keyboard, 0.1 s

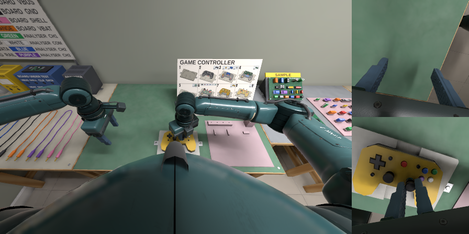R 32 477 264, 0 100 0, 87 0 49, 16. L -258 408 243, 0 100 0, -1 0 -100, 74. Base. Head 0 52. Camera 536, 0 78 62, 100 0 0

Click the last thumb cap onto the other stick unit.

R> x7
